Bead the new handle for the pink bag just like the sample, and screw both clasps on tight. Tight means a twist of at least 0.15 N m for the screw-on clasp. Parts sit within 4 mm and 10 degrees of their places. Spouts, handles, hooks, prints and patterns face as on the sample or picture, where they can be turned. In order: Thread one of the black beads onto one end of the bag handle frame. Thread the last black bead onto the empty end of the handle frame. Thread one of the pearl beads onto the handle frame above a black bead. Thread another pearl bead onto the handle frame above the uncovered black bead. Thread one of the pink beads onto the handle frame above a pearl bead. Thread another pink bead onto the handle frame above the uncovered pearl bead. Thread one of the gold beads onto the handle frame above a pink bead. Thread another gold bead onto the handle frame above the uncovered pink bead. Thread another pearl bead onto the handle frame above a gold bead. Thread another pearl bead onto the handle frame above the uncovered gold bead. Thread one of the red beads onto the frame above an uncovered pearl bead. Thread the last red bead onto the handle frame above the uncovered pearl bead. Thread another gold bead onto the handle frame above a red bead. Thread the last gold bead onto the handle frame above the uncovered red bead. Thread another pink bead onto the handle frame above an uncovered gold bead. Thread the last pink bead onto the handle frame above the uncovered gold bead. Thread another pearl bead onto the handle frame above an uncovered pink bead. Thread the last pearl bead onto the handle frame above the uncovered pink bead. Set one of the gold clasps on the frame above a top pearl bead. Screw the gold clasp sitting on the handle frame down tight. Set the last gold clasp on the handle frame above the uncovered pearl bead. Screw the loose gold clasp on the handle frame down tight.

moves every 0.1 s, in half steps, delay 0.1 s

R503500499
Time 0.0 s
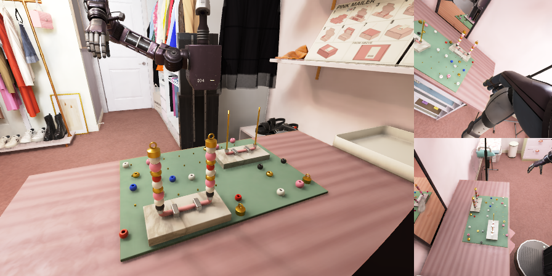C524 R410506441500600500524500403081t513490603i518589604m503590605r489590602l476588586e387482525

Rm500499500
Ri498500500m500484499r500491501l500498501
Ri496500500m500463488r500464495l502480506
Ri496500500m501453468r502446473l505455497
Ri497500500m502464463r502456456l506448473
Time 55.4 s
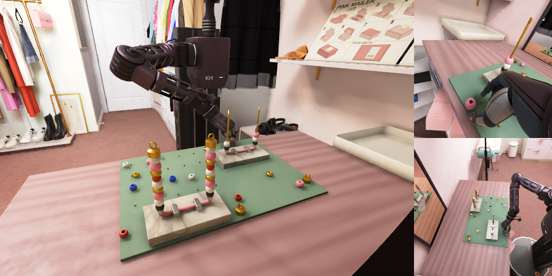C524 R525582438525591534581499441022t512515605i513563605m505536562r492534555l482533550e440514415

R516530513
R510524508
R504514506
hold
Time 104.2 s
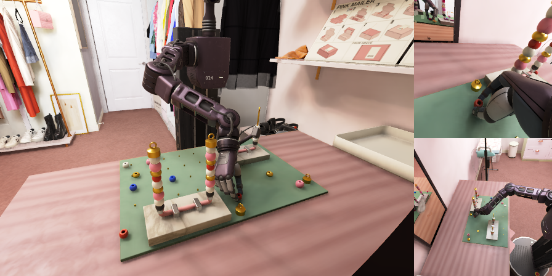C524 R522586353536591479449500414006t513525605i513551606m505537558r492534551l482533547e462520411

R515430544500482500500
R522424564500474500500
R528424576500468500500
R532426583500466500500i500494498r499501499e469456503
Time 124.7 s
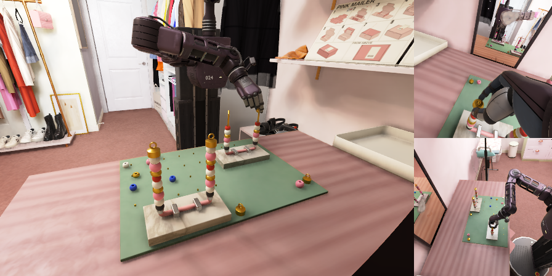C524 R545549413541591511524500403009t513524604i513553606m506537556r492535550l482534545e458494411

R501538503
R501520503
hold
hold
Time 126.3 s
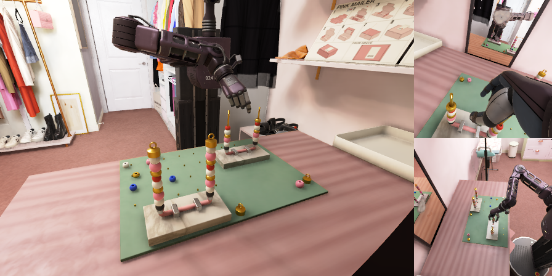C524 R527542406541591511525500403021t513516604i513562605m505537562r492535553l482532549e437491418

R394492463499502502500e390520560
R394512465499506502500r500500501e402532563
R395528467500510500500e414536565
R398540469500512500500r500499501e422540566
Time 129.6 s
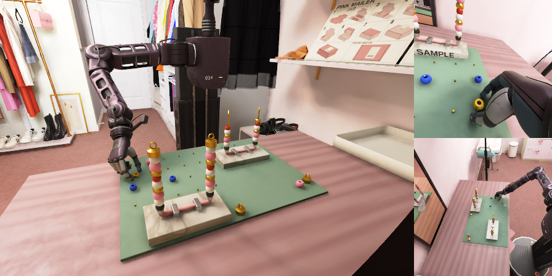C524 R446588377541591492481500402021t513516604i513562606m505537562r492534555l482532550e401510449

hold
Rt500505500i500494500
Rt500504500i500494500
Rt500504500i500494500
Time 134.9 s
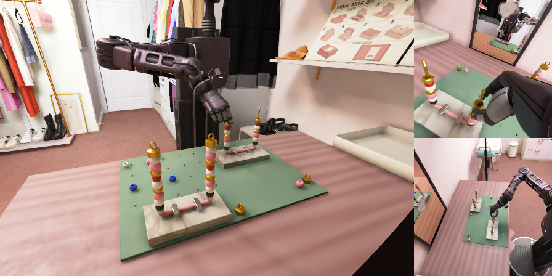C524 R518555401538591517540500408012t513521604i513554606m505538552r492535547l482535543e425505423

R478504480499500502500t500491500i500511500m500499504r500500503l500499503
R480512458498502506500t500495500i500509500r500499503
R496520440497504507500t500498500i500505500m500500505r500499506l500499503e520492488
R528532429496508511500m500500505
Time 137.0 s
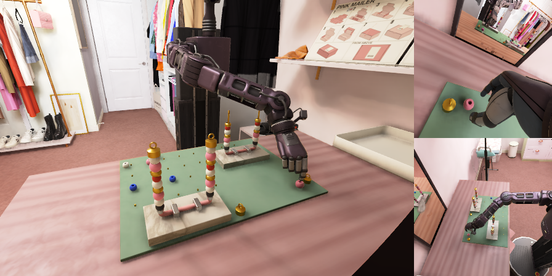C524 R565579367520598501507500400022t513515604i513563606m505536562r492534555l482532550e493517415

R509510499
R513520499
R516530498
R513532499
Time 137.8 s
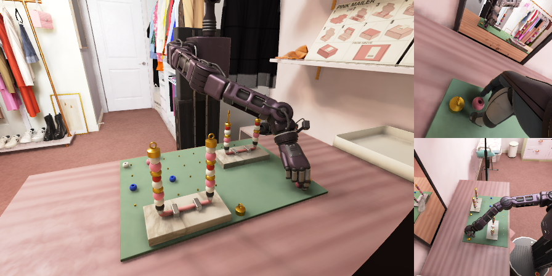C524 R568588367520598502507500400022t513515604i513563606m505536562r492534555l482532550e499524419

R499500502
hold
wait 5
Rt500505500i500494500
hold
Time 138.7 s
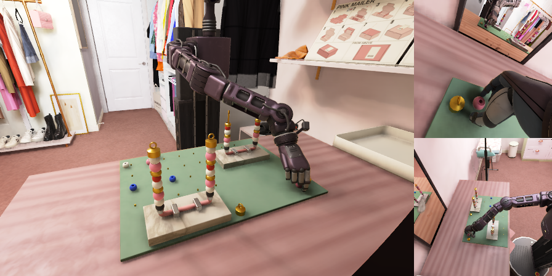C524 R568588367520598501507500400022t513516604i513563606m505536562r492534555l482532550e499524419

Ri500493500
Rt500504500i500493500
Rt499504500i500493500
Ri500493500
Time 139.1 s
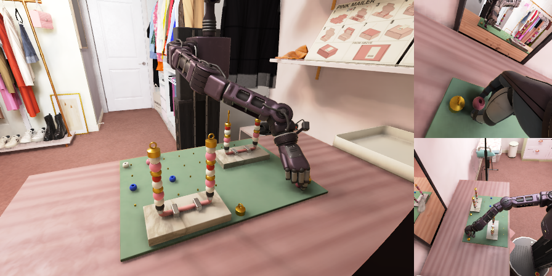C524 R568588366520598501507500400012t513521604i513555606m505536562r492534555l482532550e499524419

Rt500502500i501496499
Rt501507498i501492497m500500498r500500499l500501499
Rt502510497i502490496m500500497r500500497l501500498
Ri501491497
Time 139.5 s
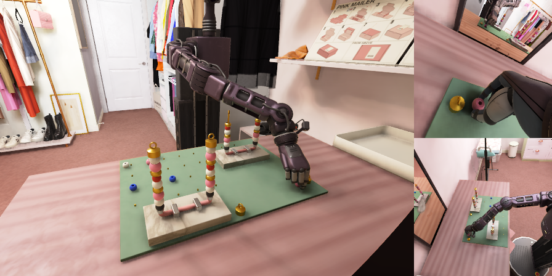C524 R568588366520598501507500400011t512521605i513552605m505536562r492534555l482533549e499524419

R499498502t501511497i501491497m500500497l501500498
R499494502t501510498m500500497r500500498l500500498
R499484504r500500498
R500470506m500500497r500500498l500500498
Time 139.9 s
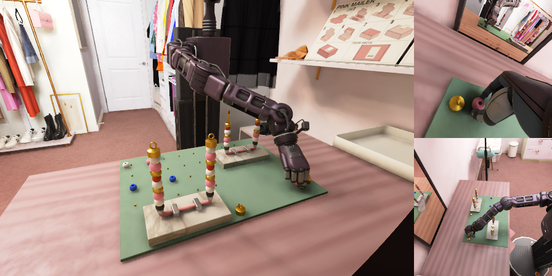C524 R568587366520598501507500400010t513521604i513552605m505537558r492533552l482533546e499523418

R495452517
R487434534500496500500m500500497r500500498l500501498e456448474
R478418551500494500500
R472414566502494501500
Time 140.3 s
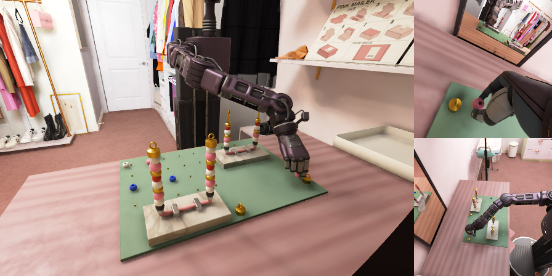C524 R566577371520598501509499400010t513521604i513552605m506537555r492533550l482533544e491514414

R469414574502494501500m500501498r500501499l500501499
R467416577502494501500
R467416579500494500500e451430494
R469416578500494500500e464402503
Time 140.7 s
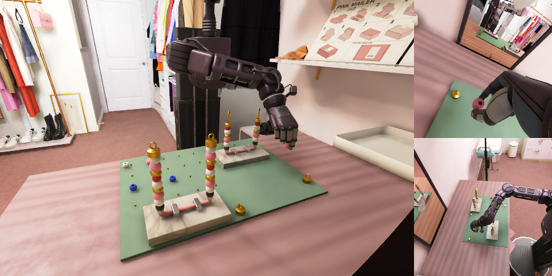C524 R560560385521598502512500401011t513521604i513552605m506538553r492534548l482534543e479502411

R467416577501492503500r500501499l500501499e473386513
R467418579501490503500e472388521
R464428580502490501500e470398527
R460446581502490501500e466424525
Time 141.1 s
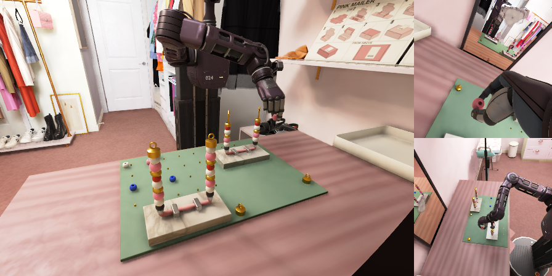C524 R553544400521598503518499402011t513521604i513552605m506538553r492535547l482535543e473480414

R461470571502490501500r499501499e468458515
R469494552501492503500e477478508
R481506531e490488505
R492508514e497494503
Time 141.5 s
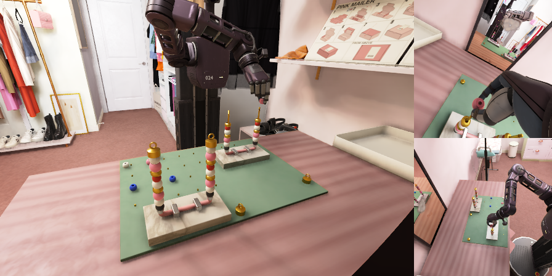C524 R546538411520598504524499403011t513521604i513552605m506538553r491536547l482535542e469475416

R500502506502500501500e499496502
Re499496502
hold
hold
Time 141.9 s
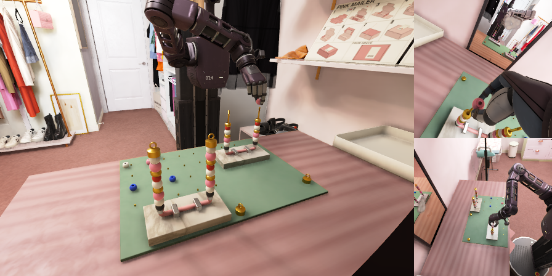C524 R545539413520598505524500403011t513521604i513552605m506538553r491536547l482535542e469474417

hold
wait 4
R504508500
R504514500
R504520500
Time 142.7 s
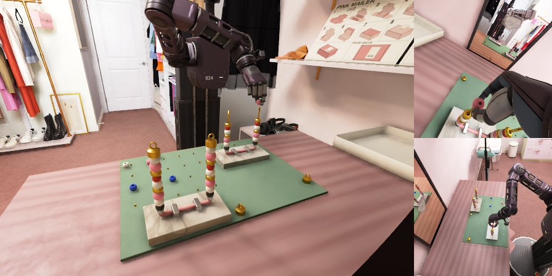C524 R545540413520598505524500403011t513521604i513552605m506538553r491536547l482535542e469474417

R502524501
R501534503
R501542503
R503540503
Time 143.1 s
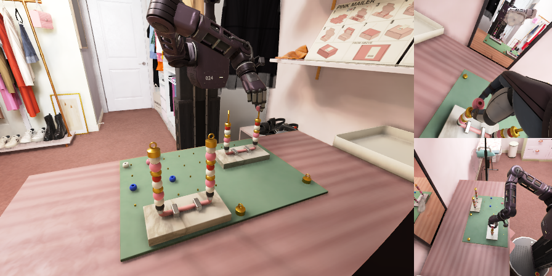C524 R545547413520598505524500403011t513521604i513552605m506538553r491536547l482535542e471479415

R503532503
R501518503
hold
hold
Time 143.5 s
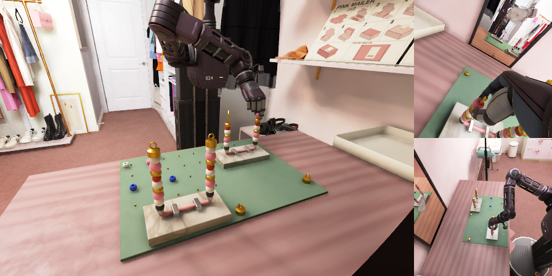C524 R545552412520598505524500403011t513521604i513552605m506538553r491536547l482535542e472482414

hold
Rt501505499i501496499
R499500502t500499500i500499500
R499502502t500498500i500502500
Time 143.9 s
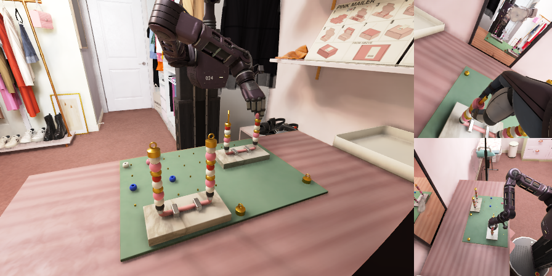C524 R545552412520598505524500403012t513521604i513552605m506538553r491536547l482535542e472482414

R497502501t500496500i500504500
R487492499t500493500i500511500m500500502r500500501l500500501e484488502
R472478495m500497504r500498505l500498504e465480506
R448462486t500498500i500506500m500500505r500499504l500499503e432476510
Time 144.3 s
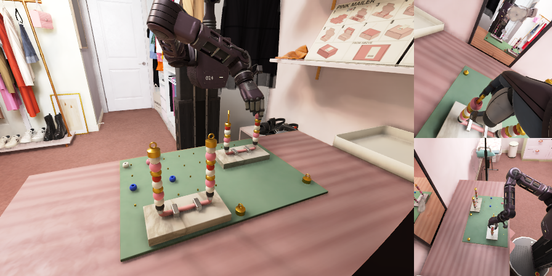C524 R543550412520598505524500403022t513515605i513561606m506537554r491535548l481535544e468480414

R423454476501502498500m500500505r500498504l500499503e401480517
R406456465500506496500m500500505r500500504e379488523
R397466462500508496500m500500504l501498503e372502531
R393484460502508494500m500500503e371520538
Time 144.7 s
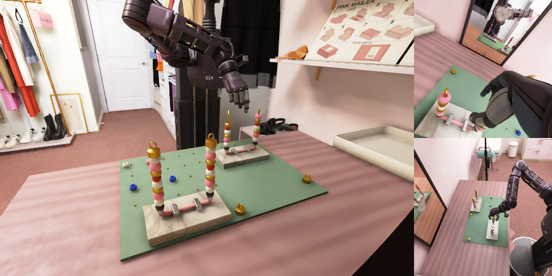C524 R525542405522597504521500402022t513515604i513563606m506536561r491534553l481533547e446478418

R392500462502508494500r500500502l501499502e369540543
R390518468500506494500l500500501e373570549
R392532475500506494500l500500501e383584557
R393546484501506492500e389590570
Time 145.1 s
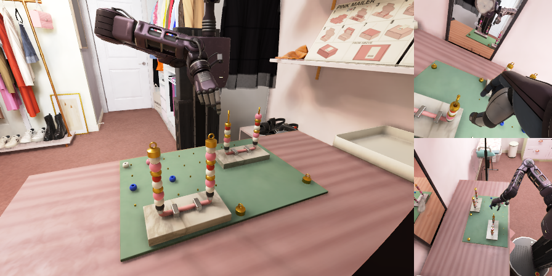C524 R503545398527596505517500401022t513515604i513563606m506537562r491534555l482532549e421490428

R396554491500506494500e402580580
R397562498500506494500e414576587
R400566504500506494500
R400566504500508494500
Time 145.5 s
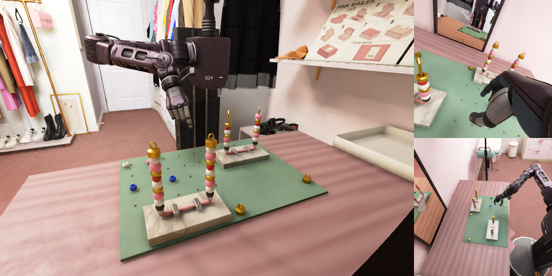C524 R482557397533594504513500401022t513515604i513563606m506537562r491534555l482532549e403505445

R402568504500508494500
R403568505501510492500
R402568502501514492500e470514576
R403562501501514492500
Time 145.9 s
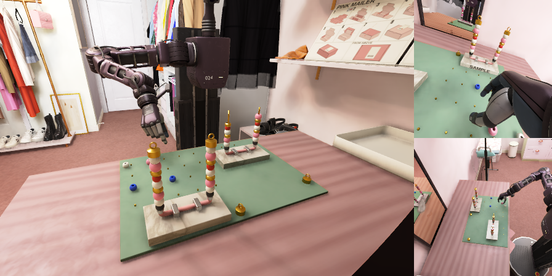C524 R462570397538592502506500400022t513515604i513563606m506537562r491534555l482532549e395512462

R412558500500514494500
R434544498500510496500
R456530498501506498500
R479514498
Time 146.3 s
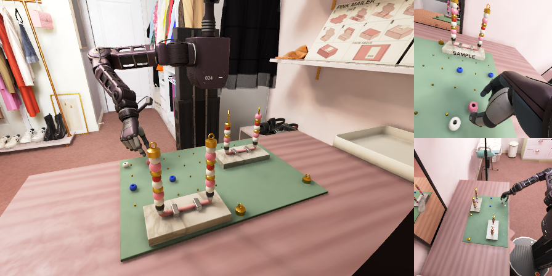C524 R448580397542591499499500400022t513515604i513563606m506537562r491534555l482532549e393512469

R494504500500502500500
hold
hold
hold
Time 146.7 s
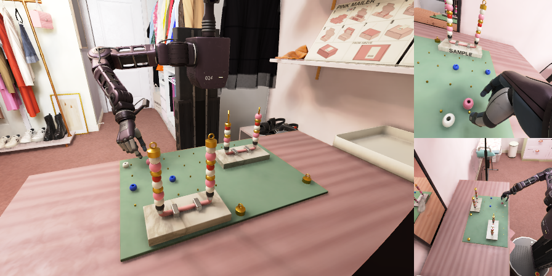C524 R447580397542591499498500400022t513515604i513563606m506537562r491534555l482532549e393512469

hold
R503500499
R503500497
hold
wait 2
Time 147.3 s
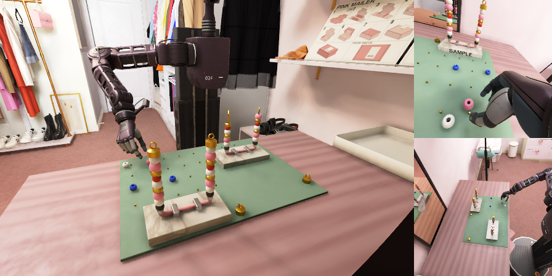C524 R447580396542591499498500400022t513515604i513563606m506537562r491534555l482532549e393512469

R509506499
R519512497
R524522494
R526528493e510498463
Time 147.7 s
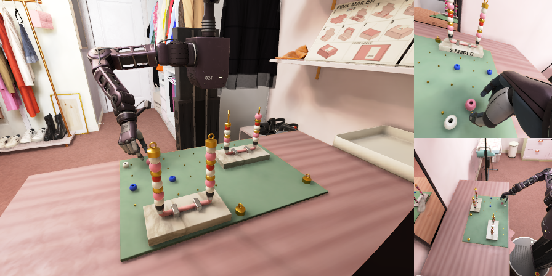C524 R449582396542591499498500400022t513515604i513563606m506537562r491534555l482532549e393512468

R519530495e512498464
R513526499e508496473
R506514500
hold
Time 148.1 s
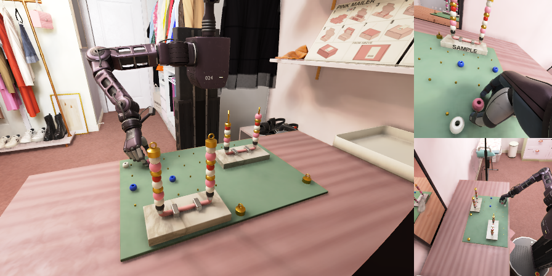C524 R452588395542591499498500400022t513515604i513563606m506537562r491534555l482532549e395512460

hold
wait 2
Rt500505500i500495500
hold
Rt500505500i500494500
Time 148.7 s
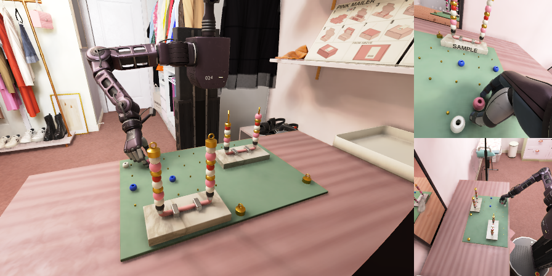C524 R452588395542591499498500400017t513518605i513559606m506537562r491534555l482532549e395512460

Rt500504500i500494500
Rt500504500i500494500
Rt499504500i500494500
Rt499501499i500497499
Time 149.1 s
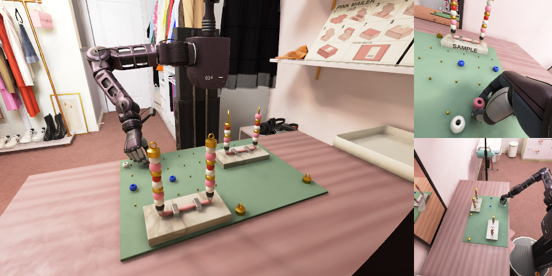C524 R452588395542591499498500400012t513521605i513554606m506537562r491534555l482532549e395512460

Rt500506499i501494498m500500499r500500499
Rt501510498i502491497m500500497r500500497l501501498
R502498501t501510498
R504492501t501510498i501491498m500500497
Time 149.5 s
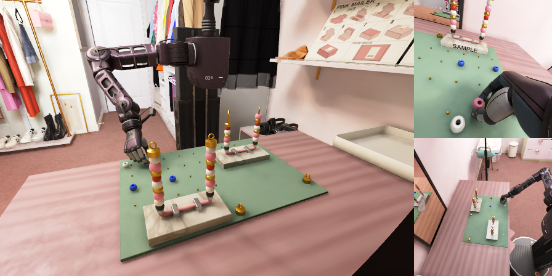C524 R452588395542591499498500400010t513522605i513553605m506537560r491534554l482533548e395512460

R506480500m500500497r500500498l500500498
R513466501500498500500r500500498
R531448504500494500500i501491497m500500497r500500498l500500498
R552434505500490500500
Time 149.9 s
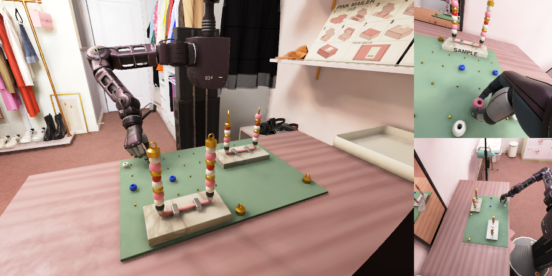C524 R454581395542591500499500400010t513522605i513553606m506537557r491534551l482533546e395511462

R571428506500486500500m500500497r500500498l500501498
R585428508500482500500
R593432509500478500500
R594434507500478500500m500501499r500501498l500501499
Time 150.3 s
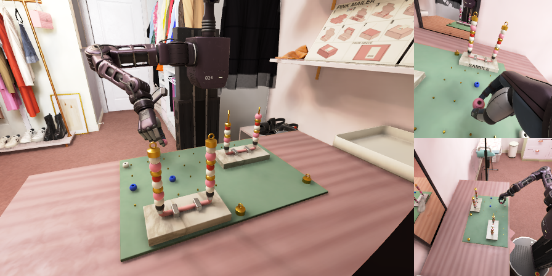C524 R470567397542591505511500401010t513522605i513553605m506537554r492534549l482534544e397509457

R594434507500478500500
R594432507500478500500
R593434509500480500500
R593434509500482500500
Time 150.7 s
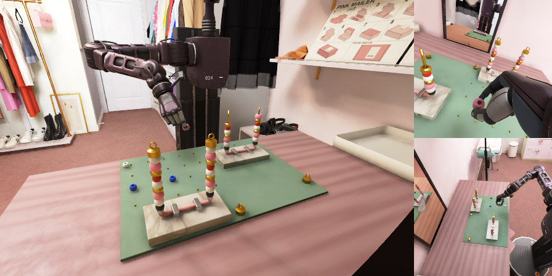C524 R488554399540591511526500403011t513522605i513553605m506538553r492535548l482535543e403506445

R595436509500484500500
R595440509500484500500
R595450509501486498500
R591460510499488497500e565466444
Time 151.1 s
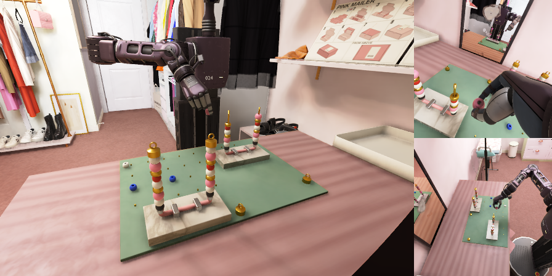C524 R507542400539591515536500407011t513522605i513553605m506538553r492535548l482535543e415501431

R572480509498492499500e551478458
R550494505500494500500e537488472
R526502504
hold
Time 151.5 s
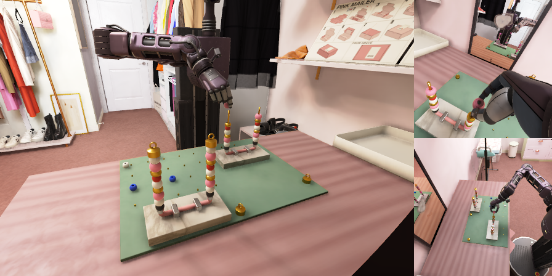C524 R518540402538591517540500409011t513522605i513553605m506538553r492535548l482535543e424498424

R501498503498500499500
hold
hold
R502510501
